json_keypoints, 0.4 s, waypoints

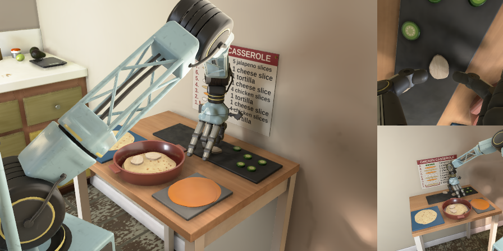R 825 -40 892, -3 0 -100, -100 0 3, 46, tips 0 -35 157, 30 125 157, 0 34 160, -30 124 157. Base. Camera -273 -534 1496, 80 44 -40, 49 -87 2
{"arm": {"points": [828.7, -39.9, 1011.6, 858.1, -39.8, 890.8, 792.4, -39.5, 892.6], "thumb": [0.0, -35.2, 157.5], "index": [30.3, 124.7, 157.0], "middle": [0.0, 33.8, 160.0], "ring": [-30.3, 124.5, 157.0]}, "base": [0.0, 0.0, 0.000]}

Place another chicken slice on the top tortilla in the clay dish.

{"arm": {"points": [828.8, -39.0, 993.1, 859.1, -39.0, 872.2, 791.8, -38.7, 874.1], "thumb": [0.0, -36.2, 157.5], "index": [30.3, 125.2, 156.7], "middle": [0.0, 34.4, 159.9], "ring": [-30.3, 125.1, 156.5]}, "base": [0.1, 0.0, 0.000]}
